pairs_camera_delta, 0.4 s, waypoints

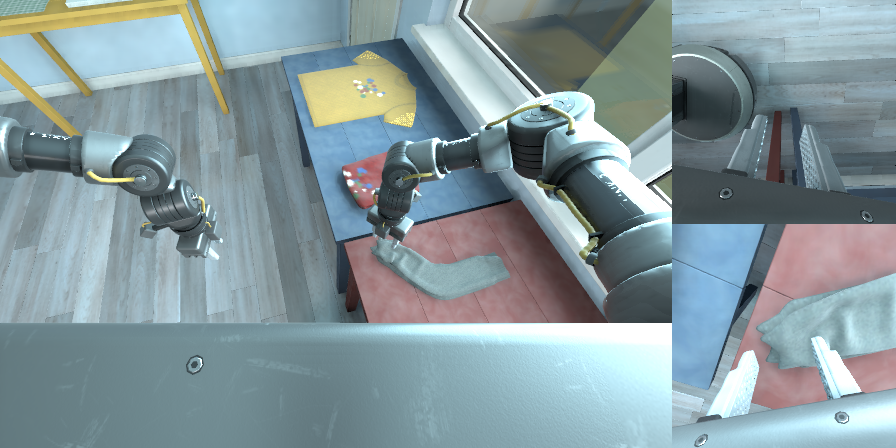R 142 42 793, 4 51 86, 79 51 -34, 52. L -301 60 683, 0 48 88, 0 -88 48, 34. Base. Head 0 61. Camera 1551, 0 -48 -88

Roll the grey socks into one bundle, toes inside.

R: position x=-2 y=+27 z=+33 rotation rx=-0.7 ry=+0.9 rz=-0.8 | L: position x=+0 y=+0 z=+0 | base forward=+0 left=+0 turn_left=+0.0 | head pan=-0.1 tilt=+0.0
